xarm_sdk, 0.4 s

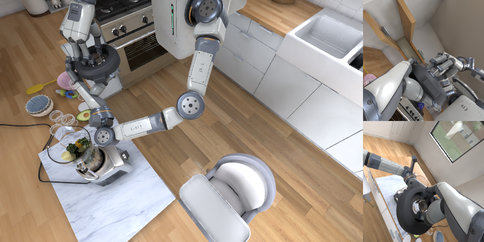R 388 38 1455, 1 -1 -100, 86 51 0, 28, tips 13 23 124, 25 65 125, 5 67 125, -10 43 56, -22 42 51. L 392 45 1429, -82 -50 29, -57 79 -23, 96, tips 27 13 122, 21 -130 107, 1 -117 117, -16 -102 120, -31 -125 83. Camera 478 535 1825, -34 -38 -86, -77 64 1
right.set_servo_cartesian([388.5, 37.5, 1455.1, 179.7, 0.9, 120.5])
right.set_gripper_position(249)
right.move_thumb(12.6, 23.1, 124.1)
right.move_index(24.9, 65.3, 125.1)
right.move_middle(4.7, 67.1, 124.6)
right.move_ring(-10.0, 43.2, 55.7)
right.move_little(-21.9, 42.0, 50.6)
left.set_servo_cartesian([391.5, 44.6, 1429.3, -38.6, -67.9, 72.2])
left.set_gripper_position(850)
left.move_thumb(27.0, 13.3, 122.5)
left.move_index(20.7, -130.1, 106.5)
left.move_middle(1.0, -117.3, 116.9)
left.move_ring(-16.3, -101.9, 119.7)
left.move_little(-31.0, -125.0, 83.2)

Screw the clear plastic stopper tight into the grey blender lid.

right.set_servo_cartesian([387.8, 37.5, 1453.4, 179.2, 0.9, 126.7])
right.set_gripper_position(114)
right.move_thumb(30.5, 57.9, 111.1)
right.move_index(20.9, 46.8, 119.0)
right.move_middle(4.9, 51.9, 118.3)
right.move_ring(-10.1, 43.4, 55.5)
right.move_little(-21.6, 42.0, 50.5)
left.set_servo_cartesian([393.0, 43.6, 1428.7, -37.3, -68.2, 71.9])
left.move_thumb(26.7, 14.8, 121.3)
left.move_index(20.8, -130.0, 106.6)
left.move_middle(1.1, -119.8, 114.9)
left.move_ring(-16.2, -104.4, 119.5)
left.move_little(-30.8, -125.5, 83.8)
